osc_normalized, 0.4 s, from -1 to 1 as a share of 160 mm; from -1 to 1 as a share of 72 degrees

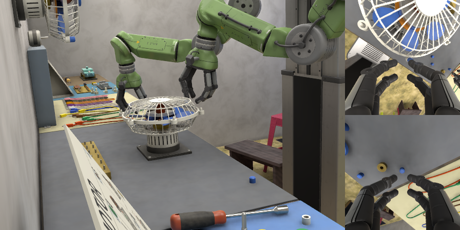R 382 -458 52, -9 -15 -99, 87 -50 0, 21, tips 18 -18 146, 18 18 147, -18 18 146, -18 -18 146. L 262 -103 139, 17 -19 -97, 59 -77 25, 22, tips 18 20 147, 18 -19 147, -18 -18 146, -18 19 147. Base. Camera 702 1013 355, -30 -93 -22, -94 32 -7

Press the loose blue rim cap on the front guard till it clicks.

[0.004, -0.003, -0.004, 0.000, 0.000, 0.000, 0.67, 0.000, 0.000, 0.000, 0.000, 0.000, 0.000, 0.000, 0.000, 0.000, 0.000, 0.000, 0.000, 0.013, -0.015, 0.128, 0.000, 0.000, 0.000, 0.69, 0.000, 0.000, 0.000, 0.000, 0.000, 0.000, 0.000, 0.000, 0.000, 0.000, 0.000, 0.000, 0.000, 0.000, 0.000]
